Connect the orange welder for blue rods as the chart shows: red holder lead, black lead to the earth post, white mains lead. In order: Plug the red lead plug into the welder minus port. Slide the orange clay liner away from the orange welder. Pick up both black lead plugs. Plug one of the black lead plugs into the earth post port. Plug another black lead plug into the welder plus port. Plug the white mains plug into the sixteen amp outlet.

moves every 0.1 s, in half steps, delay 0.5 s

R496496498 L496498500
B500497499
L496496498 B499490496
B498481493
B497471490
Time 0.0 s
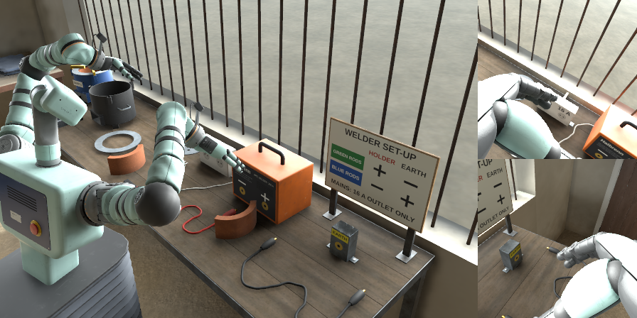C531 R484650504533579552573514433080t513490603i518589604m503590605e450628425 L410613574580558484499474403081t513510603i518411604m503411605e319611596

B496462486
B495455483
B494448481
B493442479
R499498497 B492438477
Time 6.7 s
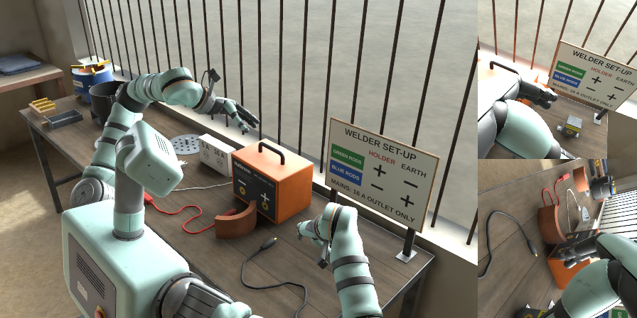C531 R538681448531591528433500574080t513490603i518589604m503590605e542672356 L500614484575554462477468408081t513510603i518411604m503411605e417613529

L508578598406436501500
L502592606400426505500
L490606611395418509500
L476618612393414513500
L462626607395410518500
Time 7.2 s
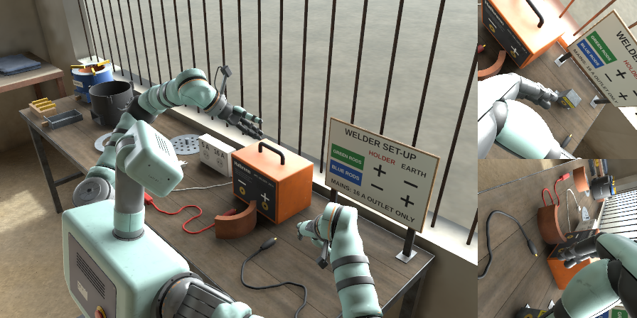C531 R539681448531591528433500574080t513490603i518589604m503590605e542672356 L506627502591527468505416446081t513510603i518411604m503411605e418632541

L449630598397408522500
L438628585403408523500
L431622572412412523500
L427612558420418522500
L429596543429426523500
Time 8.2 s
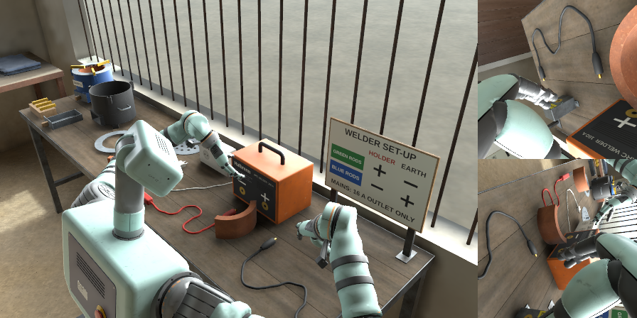C531 R538681449531591528433500574080t513490603i518589604m503590605e542672355 L483691554554574540461480590081t513510603i518411604m503411605e389685549

hold
L498498499
hold
hold
hold
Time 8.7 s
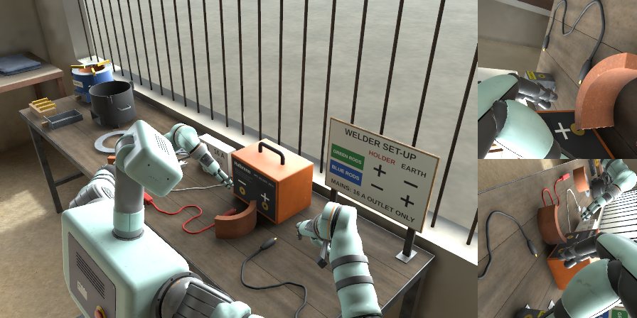C531 R538681449531591528433500574080t513490603i518589604m503590605e542672356 L472704558533589530433500575081t513510603i518411604m503411605e380691546

hold
L497494496
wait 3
R498500499 L498500499
R500514500499500502500e501504498 L500514500e496502507
R500534500e505514496 L500534500499500502500e493510512
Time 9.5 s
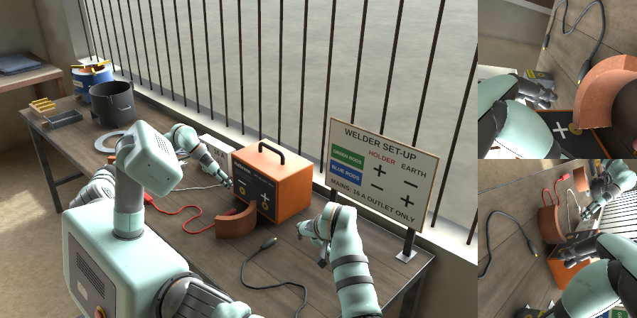C531 R538681449531591528433500574080t513490603i518589604m503590605e542672356 L472704558533590530433500574081t513510603i518411604m503411605e379691546

R502548501e506526494 L500548500e492522514
R502550501e504528493 L500552500e491528513
R498542499500500500500e505526496 L498544499e493530512
R497536496e505524496 L497534496e495528513
R496530495e503522495 L497528496e497524514
R496522495e500518496 L497520496e497520514
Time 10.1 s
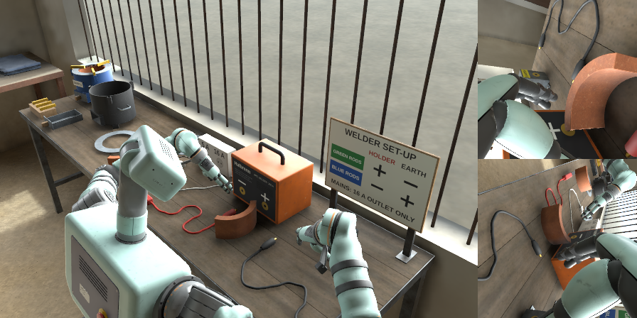C531 R539689449531591528433500574080t513490603i518589604m503590605e543675354 L472712558532590529433499574081t513510603i518411604m503411605e378693548

R496506495503500499500e497502494 L496502498501500498500e497506510
R496494495e494492494 Le498496504
L496492495
hold
hold
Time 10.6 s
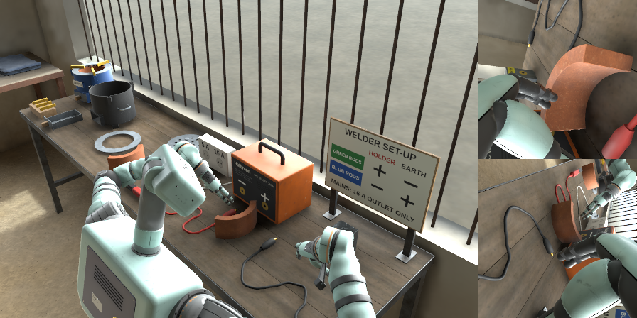C531 R539700449531591527433500574080t513490603i518589604m503590605e543681352 L472723558532590530433499574081t513510603i518411604m503411605e375700552

L505522507t500499500i500501500m500501500
L509540512t500494501i500506501m500507500
L513552514t500489501i500512501m500512500
L515558515498500499500t500485501i500514501m500512500
L513554514t500487500i500512500m500512500
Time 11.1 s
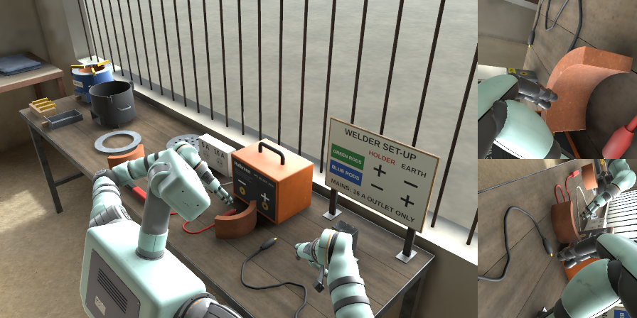C531 R538699449531591529433500574080t513490603i518589604m503590605e542680351 L472722558533590530433500574081t513510603i518411604m503411605e375699552

L509546512t500488500i500511500m500512500
L507540508t500495500i500502500m500502500
L504534505t501477497i500514499m500508499
L502528501t500496500i500503500m500504500
L500522500t501487498i500509499m500507499
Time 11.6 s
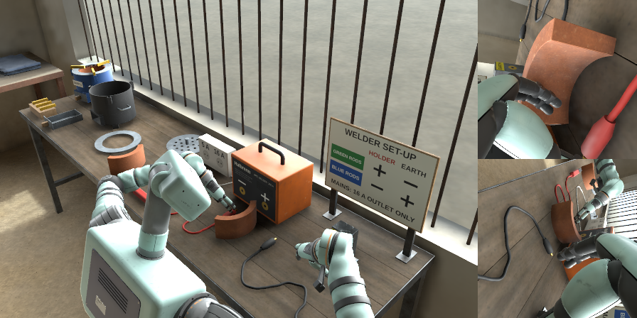C531 R538699449531591529433500574080t513490603i518589604m503590605e542680351 L476736562533590529433501575059t513496605i518426606m503424605e378707552

L500512500t499507501i500497500m500502500
Li500498500
hold
Li500497500
Lt500496500i500502501m500502501
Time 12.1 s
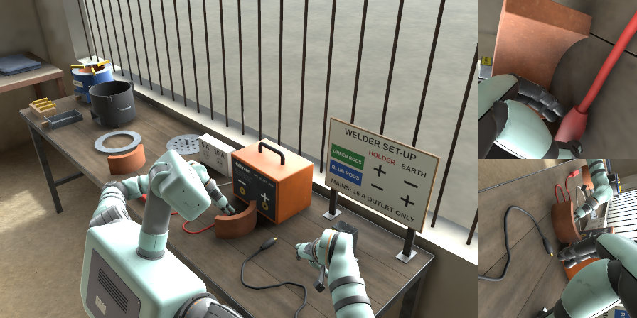C531 R538699449531591529433500574080t513490603i518589604m503590605e542680351 L477746563533590529433501574033t513481604i518437605m504434605e379712551

Lt500494499i500504500m500504500
L499498502502498501500t500494500m500505500
R499498497 L499498502t500495500i500506500m500505500
Lt500496500m500505500
Lt500496500i500505500m500505500
Lt500496500i500506500m500505500
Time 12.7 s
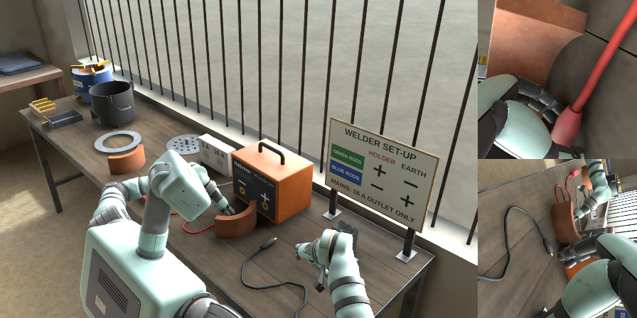C531 R538699449531591529433500574080t513490603i518589604m503590605e542680351 L477746563533590529433501574036t512485605i517437605m504435605e380712551

Lt500496500i501506500m500505500
Lt500496500i501506500m500505500
Lt500499499i500503499m500501499
Lt501490497i500507497m500502498
Lt502481494i499512496m500505498
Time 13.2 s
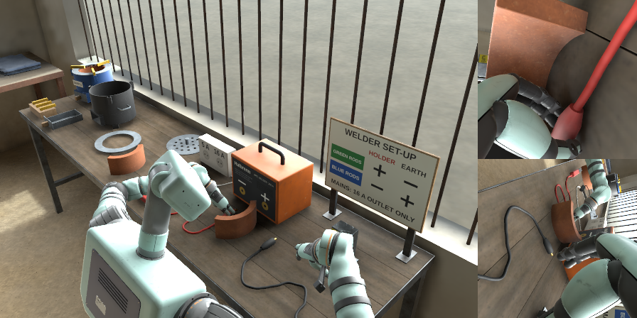C531 R538699449531591529433500574080t513490603i518589604m503590605e542680351 L478746564532590530433500574023t513478604i517443606m504443605e380712551

Lt502476491i499515494m500507497
L498496499t502479493i499514496m500507498
L498484499t502482494i500513496m500506498
L500468500t501486496i500511497m500505499
L499454506t501485495
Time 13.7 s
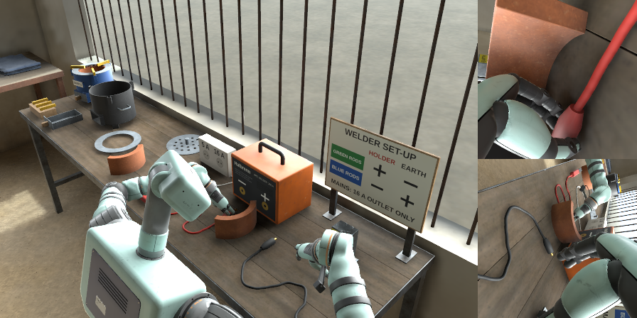C531 R538699449531591529433500574080t513490603i518589604m503590605e542680351 L478746564532590530433500574018t513476604i518446605m504445605e380712551

L499444515498502504500t501484495i500511496m500505498
L498446529495502504500t502482493i500513495m501506497
L501456537494502506500t502479493i500514495m501507497
L509474534t502478492i499515495
L518488526499500502500i499514495
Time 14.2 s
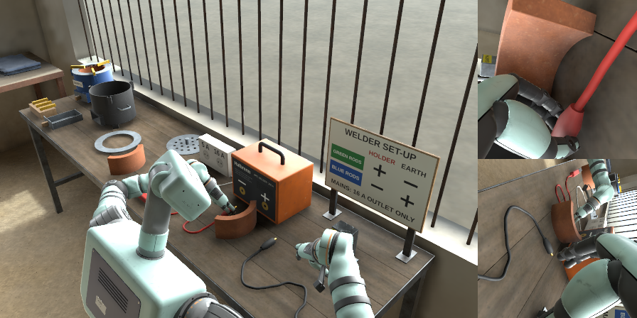C531 R538699449531591529433500574080t513490603i518589604m503590605e542680351 L478740565532590530433500574017t513476604i517446606m503446605e380709552

L511496513
hold
L498496499
hold
hold
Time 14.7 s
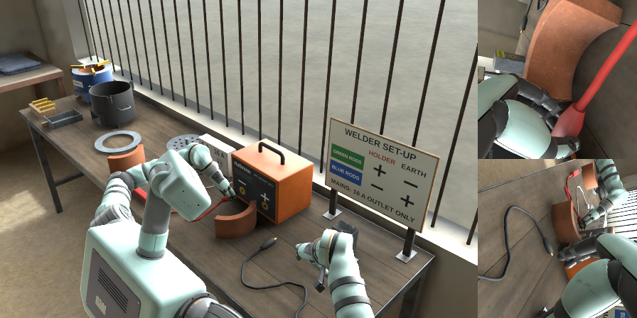C531 R538699449531591528433500574080t513490603i518589604m503590605e542680351 L480732573529592526434500575017t513476604i518446605m504446605e387703555

L501500503500502500500
L502504508
L502504508499504502500
L502502505
L500502504
L499500502500502500500
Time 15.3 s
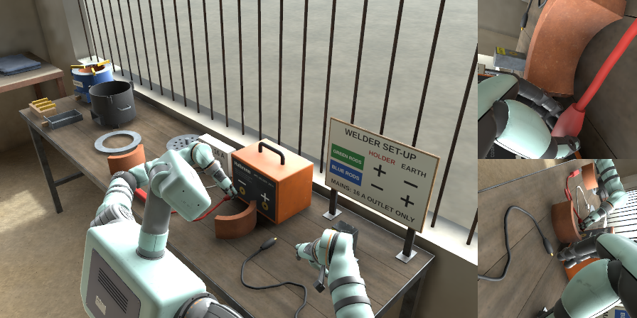C531 R538699449531591528433500574080t513490603i518589604m503590605e542680351 L480732574529592526434500575017t513476604i518446605m504446605e388704555

L501496503
L503496504
L504498502
L505496503
L505496503
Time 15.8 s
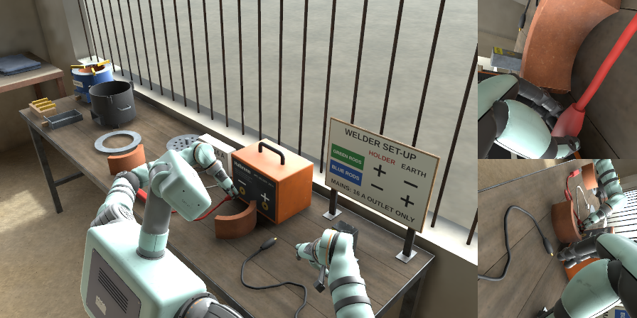C531 R538699449531591529433500574080t513490603i518589604m503590605e542680351 L481734576529593525436499577017t513476604i518446605m504446605e390704555

L505496503
L503496504
L503496504
L504496505
L504496505
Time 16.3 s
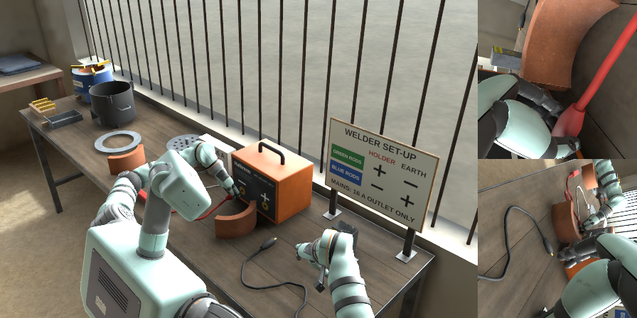C531 R538699449531591529433500574080t513490603i518589604m503590605e542680351 L483734577529593524436500577017t513476604i518446605m504446605e393704555

hold
hold
hold
L503498506t502471486i499520491m500509496
L507498508t502469485i499522490m500510496
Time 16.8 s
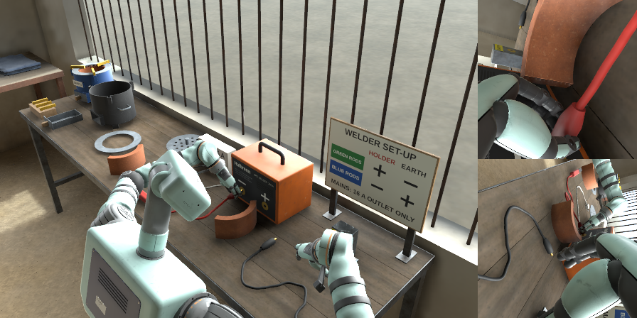C531 R538699449531591529433500574080t513490603i518589604m503590605e542680351 L484734578529593524436500577017t514475604i518446605m504446605e395704556

L507498508t502469485
L506500510
L507498513
L508498515
L509500516
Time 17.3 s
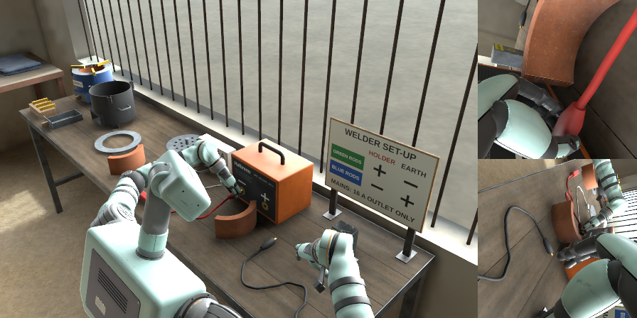C531 R538699449531591529433500574080t513490603i518589604m503590605e542680351 L484734579529593524436500577016t515475604i518446605m504446605e396704556

L510502519
L512502520
L512500520
hold
hold
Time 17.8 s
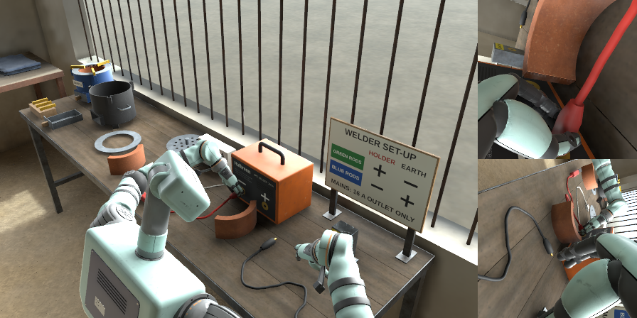C531 R538699448531591529433499574080t513490603i518589604m503590605e542680351 L486733580529593524437500578015t517473603i514445605m504446605e398704556

hold
L503500515
L501498514
L498498512
L496498512
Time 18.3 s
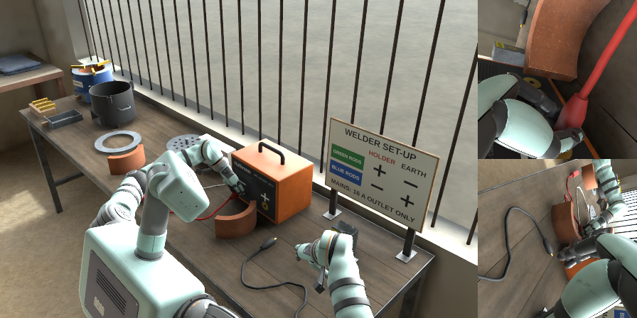C531 R538699448531591529433499574080t513490603i518589604m503590605e542680351 L487734581529593523437500578015t522472603i514445605m504445605e400703556

L500498513
L503498515
L507498517
L507500520
L508502523
L510502524
L510502524t495474487m500513495
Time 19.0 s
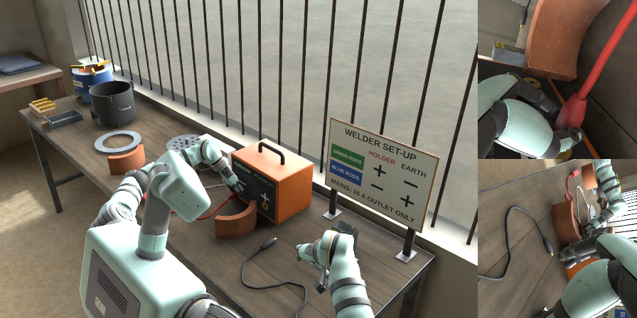C531 R538699448531591529433499574080t513490603i518589604m503590605e542680351 L486733581529593523437500578015t521471603i514444605m504444605e399703556

R500500504498500499500 L510504524
L508504523
L506502522
hold
hold
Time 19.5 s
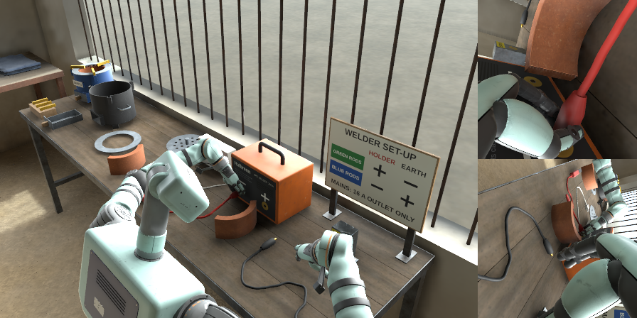C531 R538699448531591529433499574080t513490603i518589604m503590605e542680351 L487733582529593523437500578014t523471603i514443605m504444605e401703556

L503500511501498498500t495480491i502520493m500510496
L500498504t498493498i501507499m500503499
L499496502500498500500t500501500i500499500m500499500
L498496499i500498500m500498500
L496496495t499501500i499498500m500498500
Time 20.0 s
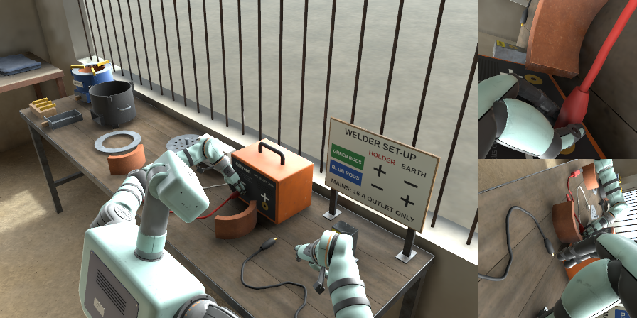C531 R538699448531591528433500574080t513490603i518589604m503590605e542680351 L488733582529593523438500578014t525470602i514443605m504444605e402703556

L492496489503496499500t499501500i499498500m500498500
L490496485504496497500t497507501i500495500m500495500
L489498483502496496500t492511501i501495500m500495500
L490498485501496498500t490513501
L494498490t491507501i501499500
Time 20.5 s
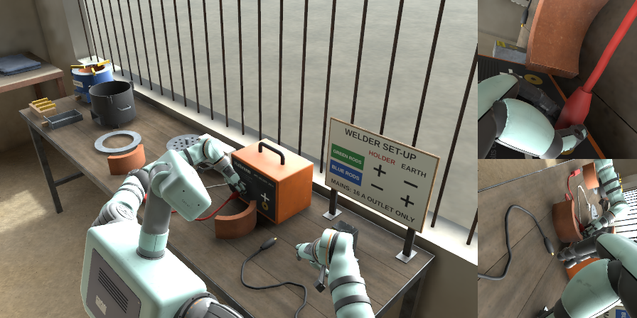C531 R539699449531591528433500574080t513490603i518589604m503590605e542680351 L487733582529593523437500578019t526473603i514441606m504442605e400703556

Li501500500
Li503500500
Lt499499500
Lt499499500
L496496498t499497500i501504500m500503500
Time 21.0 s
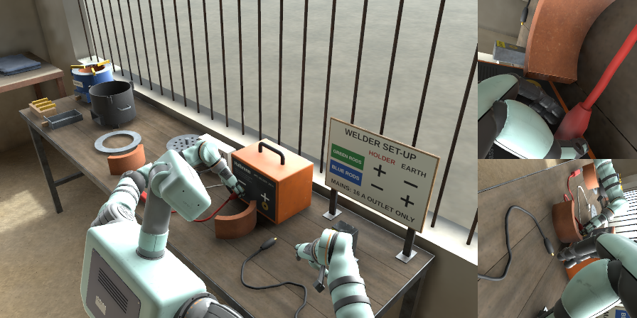C531 R538699449531591528433500574080t513490603i518589604m503590605e542680351 L485733579529592526435500576037t516485604i515436606m504436605e395704556

Lt499495500i500506500m500505500
L497498496i500506500m500505500
Lt500495500i500506500m500505500
Lt500496500i500506500m500505500
L498496499t500496500i500506500m500505500
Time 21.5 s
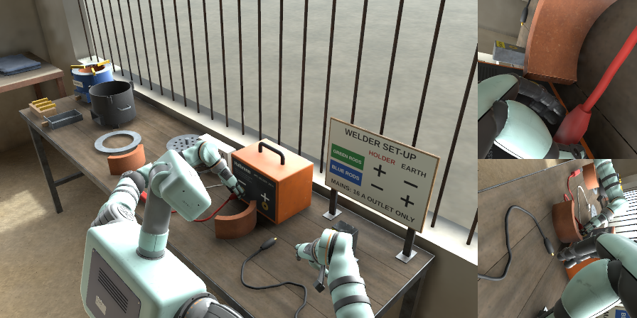C531 R538699449531591528433500574080t513490603i518589604m503590605e542680351 L485733579529592525435500576035t513485605i518437606m504437605e395704556

Lt500501500i500507500m500505500
Li500502500m500505500
Li500501499m500505500
Lm500505500
Lt500492499i499508498m500502499
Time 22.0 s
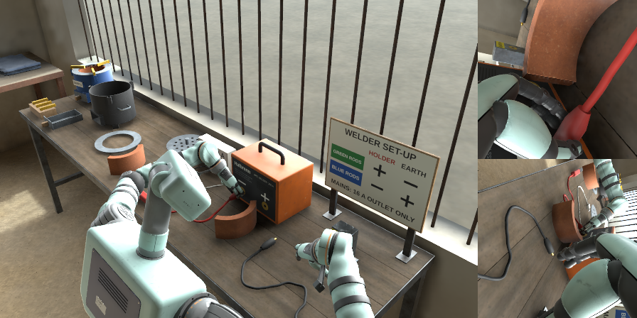C531 R538699449531591528433500574080t513490603i518589604m503590605e542680351 L485733578529592525435500576022t513479605i518446606m504444605e395704556

Lt502479494i499516495m500506497
Lt503467487i499522491m500510494
Lt504465485i499524489m500511494
Lt504466485i499524488m500512494
Li501525488
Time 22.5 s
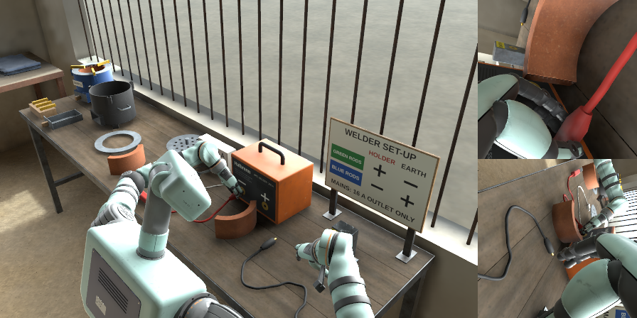C531 R538699449531591528433500574080t513490603i518589604m503590605e542680351 L485733578529592525435500576020t513481605i518448605m504449606e395704556

Lt504470487i500523489m501510495
L499494502t503474490i499519492m501508497
L499490502t503471488i499521490m501508496
L503492504t502474490i498519492m500507497
L503496506t503472488i497520490m500508496
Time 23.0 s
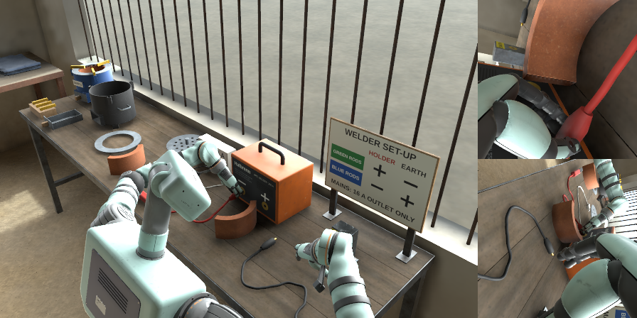C531 R538699449531591528433500574080t513490603i518589604m503590605e542680351 L485733578529592525435500576014t512477604i517450605m503450605e395704556

L506498510t503469486i499523489m500509496
L509500512t503468485i501524488
L510500515
L509502516t500469486
L511502517t501469485i498524488
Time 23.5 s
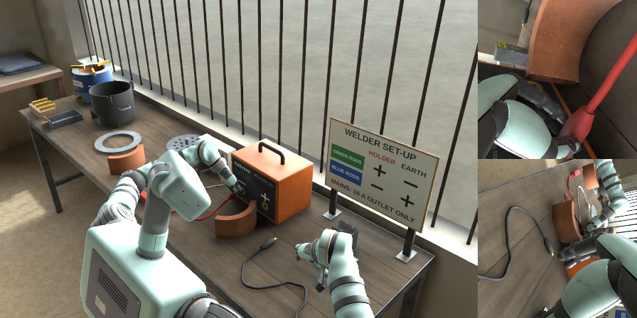C531 R538699448531591528433500574080t513490603i518589604m503590605e542680351 L485732579529592525435500576013t513477604i515450605m503451604e395703556

L511504517
L509504516
hold
hold
hold
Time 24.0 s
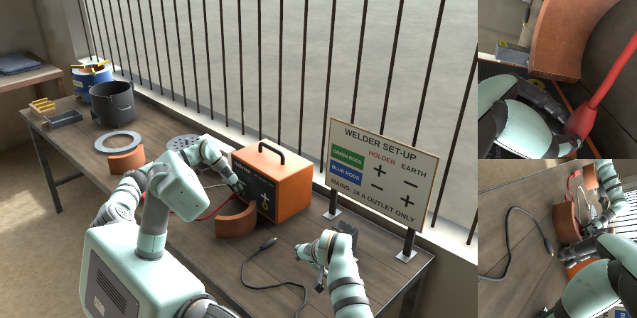C531 R538699448531591528433500574080t513490603i518589604m503590605e542680351 L487732580529592525435500576011t517475604i518450606m503451604e398703556

R501498503 L503502506t498483494i499514495m501506498
L501498503t500498500i500501500m500501500
L500498500500500500500t500501500i500499500m500499500
L499498497t500501500i499499500m500498500
L496500495499500502500t499501500i500498500m500497500
L494502494496500503500t499502500i500498500m500496500
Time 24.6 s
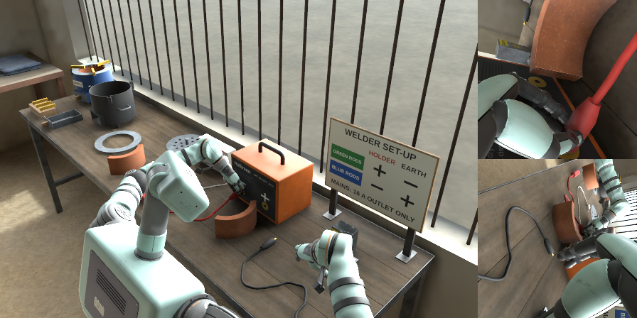C531 R538699448531591528433500574080t513490603i518589604m503590605e542680351 L487732580529592525435500576011t519474603i518450606m503451605e399703556

L490506493495498504500t497508500i500490499m500490500
L490508493495498504500t495512500i500489499m500488500
L492506493497500505500t493512500
L494502494498500504500t495505501
Lt498499501i499499500
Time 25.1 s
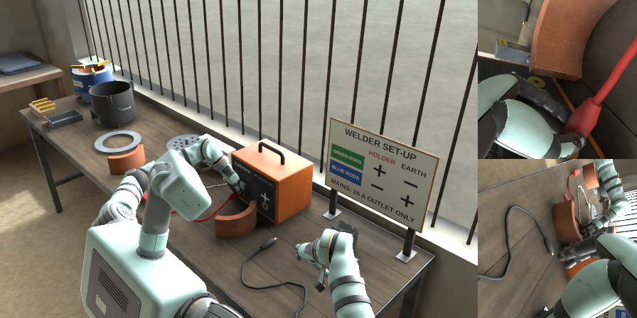C531 R538699449531591528433500574080t513490603i518589604m503590605e542680351 L487732580528593524435500576017t519477604i518447606m503448605e398702556

Lm501499500
Lt500497500
L498498499t500498500
hold
hold
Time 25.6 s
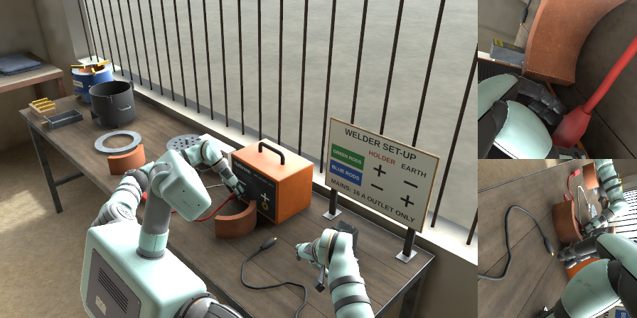C531 R538699449531591528433500574080t513490603i518589604m503590605e542680351 L485734579524595521435500576040t513488604i518436605m503437605e397703556

Lt500495500i500505500m500505500
L497496496
Lt500495500i500505500
Lt500495500i500505500m500505500
Lt500495500i500505500m500504500
Lt499500500i500505500m500504500
Li500505500m500505500
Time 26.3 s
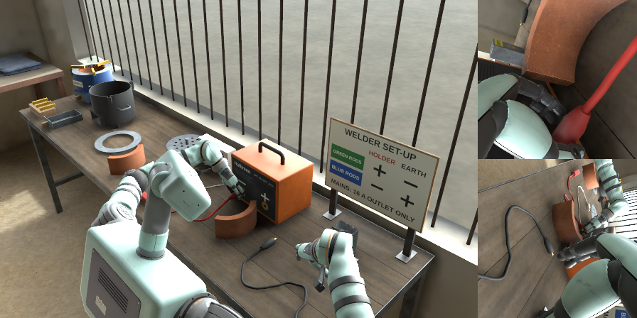C531 R538699449531591528433500574080t513490603i518589604m503590605e542680351 L485734579524595521435500576030t513482605i517440605m504439605e397703556

Li500505500
Li500500499m500505500
L498498499m500505500
Lt500497500i500502500m499500500
Lt501484496i500511498m500503498
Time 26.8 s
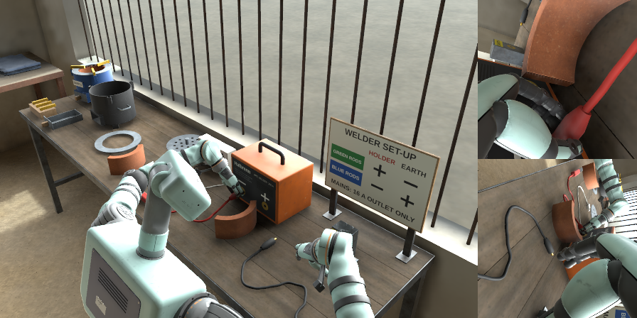C531 R538699449531591528433500574080t513490603i518589604m503590605e542680351 L485734579524595521435500576022t513480605i517446606m504445605e397703556

Lt503472490i499519494m500507496
L500494500t504465484i499523489m501512494
L499490502t504466485i499523489
L503492504i499524488m500512494
L506494506
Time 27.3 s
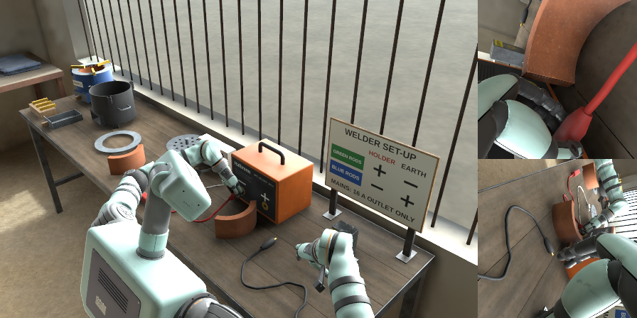C531 R538699449531591528433500574080t513490603i518589604m503590605e542680351 L485734579525595521435500576019t513480605i518448606m503448605e397703556

L507494508
L508496511
L508500514
L510500515
L511500517t501467484i496523489m501510496
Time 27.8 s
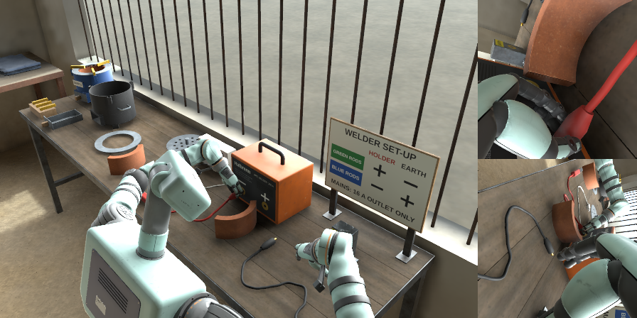C531 R538699448531591528433500574080t513490603i518589604m503590605e542680351 L485733579524595521435500576015t515477604i519449606m503449604e398702556

L511502517
L509502516
hold
hold
hold
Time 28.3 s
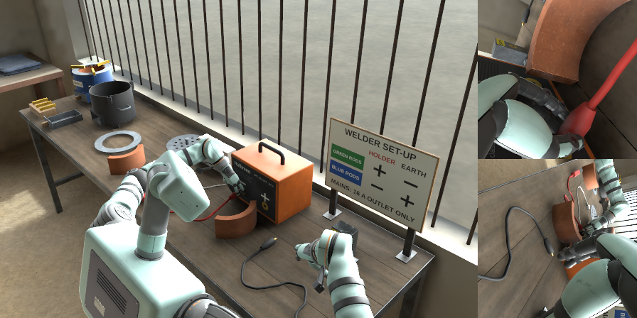C531 R538699448531591528433500574080t513490603i518589604m503590605e542680351 L487733580524595520435500576015t519476604i520449606m503450604e401702556

L505502512
L502500508
L501498507
L501496507
L502496508
L505498512
L507498513
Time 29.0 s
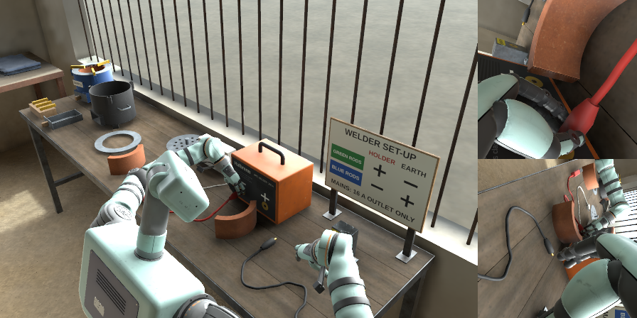C531 R538699448531591528433500574080t513490603i518589604m503590605e542680351 L487732580524595521435500576014t520475604i519449606m503449605e401702556

L508500515
L509500516
L510502519
L508504518
L508506518t496476489i498522490m501510496
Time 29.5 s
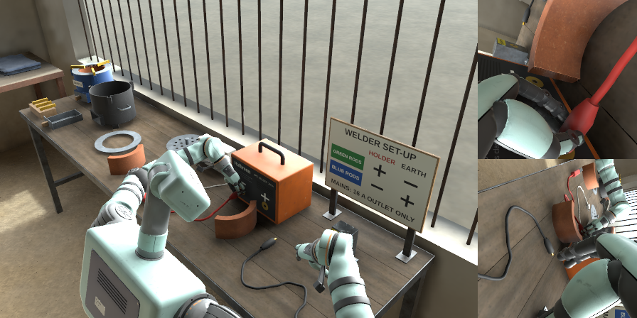C531 R538699448531591528433500574080t513490603i518589604m503590605e542680351 L487732581524595520435500576013t520474603i519448606m503449605e402701556

Lt495478491i498521491m501509496
hold
L506508515t495480492i501520492
Lt495486495i504513495m500507497
L503508511t496491497i503510497m500505498
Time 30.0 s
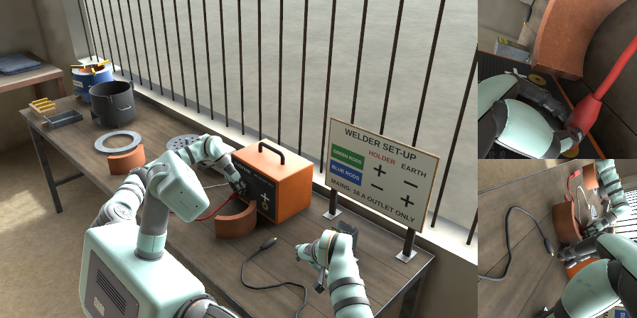C531 R538699448531591528433500574080t513490603i518589604m503590605e542680351 L488731582524595520435500576011t521472602i519448606m503449605e404701556

L502504505t498497499i501503499m500502499
L499500502500500500500t501500500i498500500m500499500
L498498499t500501500i498499500m500498500
L499496497t500501500i499498500m500497500
L494500494t500502500i499497500m500497500
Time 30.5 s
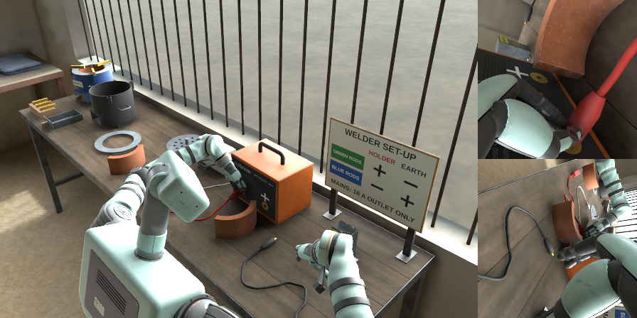C531 R538699448531591528433500574080t513490603i518589604m503590605e542680351 L488731582525595521435500576008t521471602i515451605m504449605e404701557

L491504491500498500500t498506500i498492499m500493500
L487508486499498502500t495513501i500486500m500490500
L485510485498500504500t492514501i501489500
L489506487t493510502i503493501m500495501
L491504491t496502501
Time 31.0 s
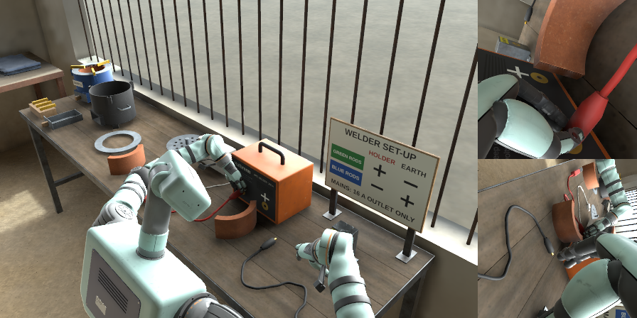C531 R538699449531591528433500574080t513490603i518589604m503590605e542680351 L488731582524595520435500576012t521473603i514449605m504447605e402701557

L494502494
Li502500500
hold
hold
Lt500494500i500505500m499506500
